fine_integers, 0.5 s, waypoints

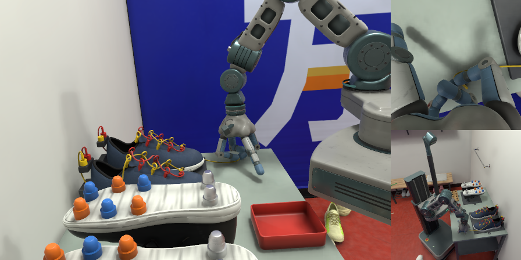R 446 65 1, -10 4 -99, 93 -36 -11, 84, tips 0 -126 136, 8 0 129, 0 -23 98, -6 0 129. Base. Camera -122 708 433, 72 -60 -34, -66 -75 -7
44614,6535,64,-25144,-17289,871,8374,0,-12621,13587,821,0,12947,0,-2347,9819,-615,0,12905,0,0,0

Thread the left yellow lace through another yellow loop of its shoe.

44350,6635,-939,-25128,-17289,854,8357,0,-12627,13582,113,0,12377,0,-2339,9888,106,0,12274,-1,0,1
